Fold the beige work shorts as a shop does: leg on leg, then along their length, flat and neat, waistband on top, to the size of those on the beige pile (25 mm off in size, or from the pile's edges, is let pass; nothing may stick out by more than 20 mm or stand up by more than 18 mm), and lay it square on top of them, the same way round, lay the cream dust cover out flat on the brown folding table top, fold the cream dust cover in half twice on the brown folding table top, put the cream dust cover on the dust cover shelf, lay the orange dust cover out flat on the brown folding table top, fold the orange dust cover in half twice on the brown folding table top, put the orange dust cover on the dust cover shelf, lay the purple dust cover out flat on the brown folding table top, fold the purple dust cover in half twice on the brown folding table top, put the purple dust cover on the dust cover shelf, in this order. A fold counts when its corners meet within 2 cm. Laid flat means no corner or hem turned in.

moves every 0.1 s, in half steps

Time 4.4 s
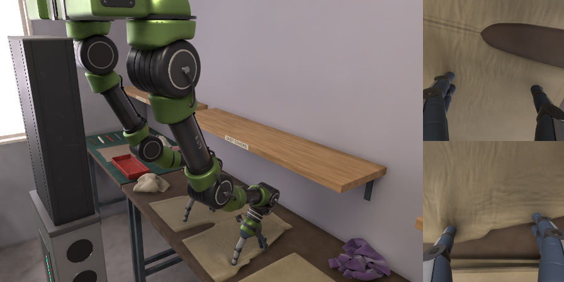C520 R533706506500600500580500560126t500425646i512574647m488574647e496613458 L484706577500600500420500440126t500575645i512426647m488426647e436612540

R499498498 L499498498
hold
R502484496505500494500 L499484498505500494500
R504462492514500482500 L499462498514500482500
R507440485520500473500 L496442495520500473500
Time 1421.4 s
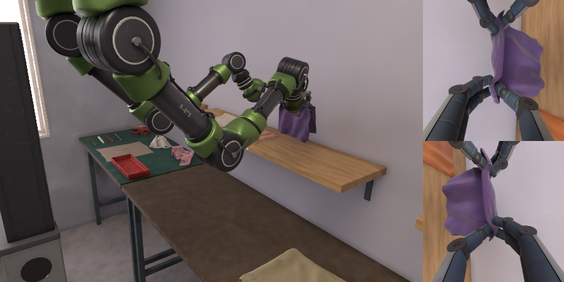C520 R581573542550533580530407520000t500494645i512506647m488508646e501581451 L566573566593533515470593481000t500505646i512492648m488493648e449581528

R556508533493500510500 L553508538493500510500
R551510530493502510500 L546510536493500510500
R543510526494502509500 L538512529494500509500
R535512521496502508500 L532512527496498508500
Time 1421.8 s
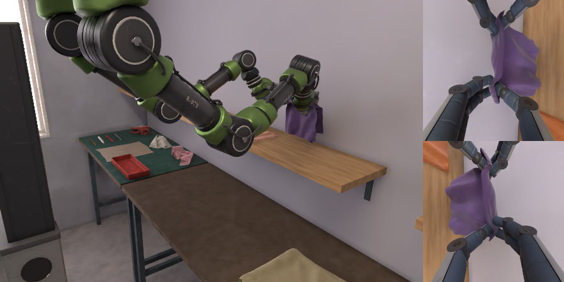C520 R590575547548539579535409523000t500494645i512506647m488508646e507573455 L574575571591539513465591477000t500505646i512492648m488493648e456573533

R531512519496500508500 L529512523496498508500
R530512518495500506500 L528512522496498508500
R529512516495500506500 L525512521496500508500
R524512512495502506500 L519512516496500505500
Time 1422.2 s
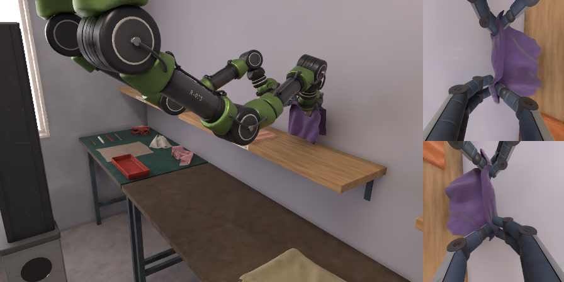C520 R594577551546542578538411525000t500494645i512506647m488508646e511566458 L578576575590543513461589475000t500505646i512492648m488493648e461566535

R515514507 L511512512496500505500
R508512501 L505512506
R503512498497500502500 L500512503
R500508497
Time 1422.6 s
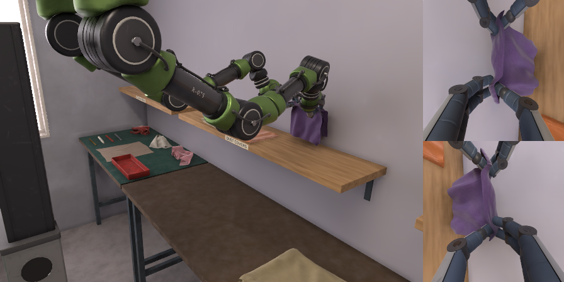C520 R596579552545544577540412527000t500494645i512506647m488508646e513563460 L580578576589544512460588474000t500505646i512492648m488493648e462563536

hold
hold
hold
hold
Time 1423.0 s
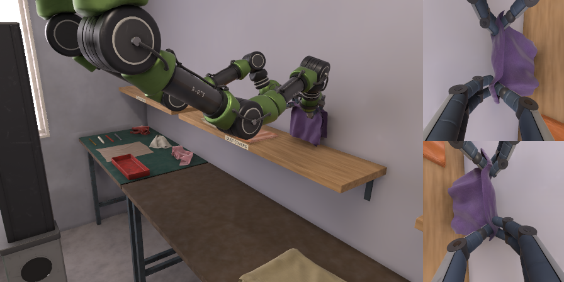C520 R596579552545545577540413527000t500494645i512506647m488508646e513562460 L580579576589544512460588474000t500505646i512492648m488493648e463563536

hold
hold
hold
hold
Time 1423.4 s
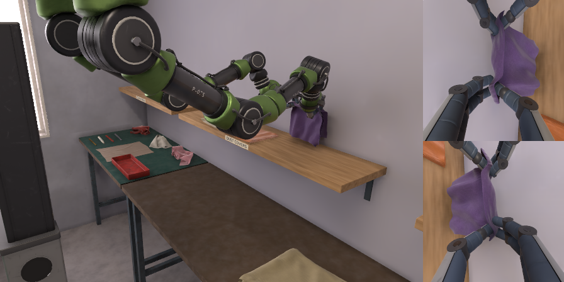C520 R596579552545545577540413527000t500494645i512506647m488508646e513562460 L580579576589544512460588474000t500505646i512492648m488493648e463563536

hold
hold
hold
hold
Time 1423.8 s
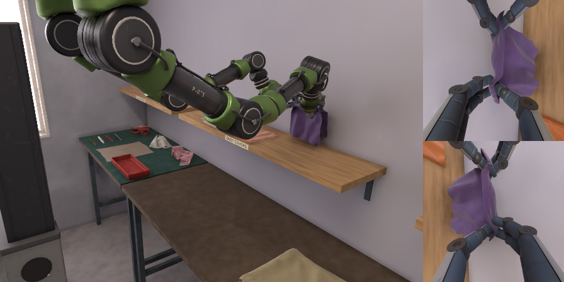C520 R596579552545545577540413527000t500494645i512506647m488508646e513562460 L580579576589544512460588474000t500505646i512492648m488493648e463563536

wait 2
R498506494 L494506499
R495514494 L493512497
R494520492 L490518497
R493522490 L489520495
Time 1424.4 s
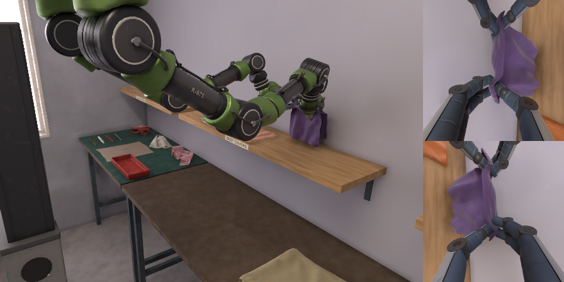C520 R596581552545545577541413527000t500494645i512506647m488508646e513563460 L580581576589544512460588474000t500505646i512492648m488493648e462563536

R485520486 L481522491498500501500
R477522482500502503500 L474524484
R472524478 L467524482498500504500
R468524476 L463522480
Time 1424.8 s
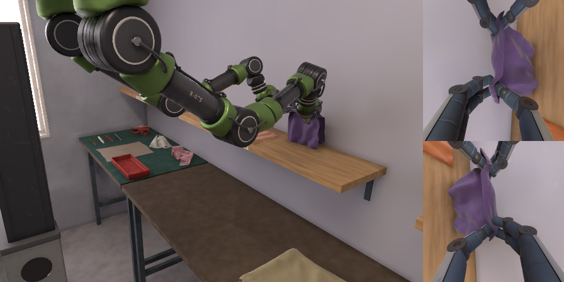C520 R593584550545545577542413527000t500494645i512506647m488508646e511567458 L577584574588545512459587473000t500505646i512492648m488493648e460567535

R468526476497500502500 L463524480498500504500
R470524475497500502500 L466524480
R471524477498500504500 L467524482498500504500
R471524477498500504500 L467526482498498504500
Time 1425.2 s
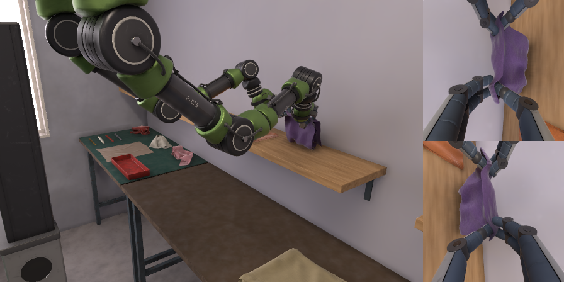C520 R588588546544547577543414528000t500494645i512506647m488508646e508572456 L572588571588547511457586472000t500505646i512492648m488493648e456572533

R471526477498500504500 L467524482498498504500
R471524477497500502500 L467524482498500504500
R471524477497502502500 L467524482498500504500
R471526477498502504500 L467526482498500504500
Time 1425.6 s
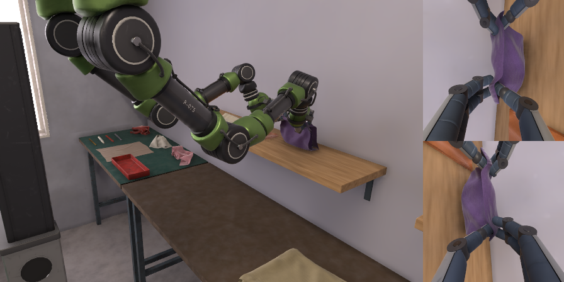C520 R584592543543549576544415529000t500494645i512506647m488508646e505577453 L568591568587549511456585471000t500505646i512492648m488493648e453577531

R472528478498502504500 L468528483498500504500
R472528478498500504500 L468530483498500504500
R472530478496500505500 L468530483496500505500
R472528478 L468530483
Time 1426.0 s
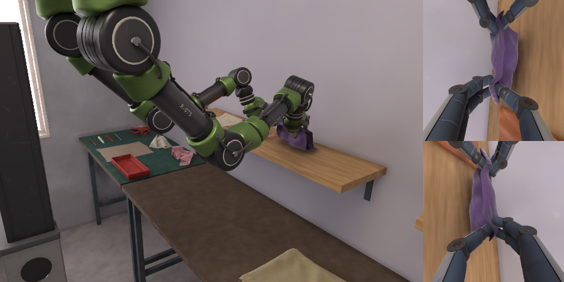C520 R579596541542550575546416530000t500494645i512506647m488508646e501580451 L563596565586551510454584470000t500505646i512492648m488493648e450580529

R472530478 L470530482498498504500
R473530480497500502500 L471530484498498504500
R473530480497500502500 L471530484498500504500
R474530482496500505500 L471530484498500504500
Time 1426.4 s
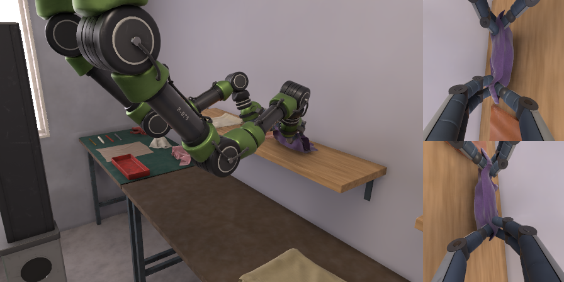C520 R575600538541552575547418531000t500494645i512506647m488508646e498584449 L559600562585552510453582469000t500505646i512492648m488493648e446584527

R474530482 L471530484498500504500
R474530482496502505500 L472530486498500504500
R477530482 L473530487498500504500
R478530484 L475530486498500504500
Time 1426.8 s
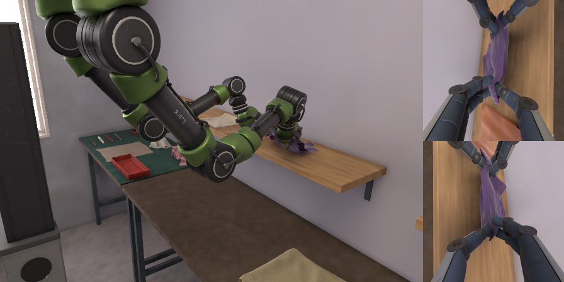C520 R572605536540554574549419532000t500494645i512506647m488508646e496587446 L556605560584554509451581468000t500505646i512492648m488493648e443587526

R480530482497500502500 L476528488
R481528484 L479528488498500504500
R483530483498500504500 L479530488
R483528483 L479530488498500504500
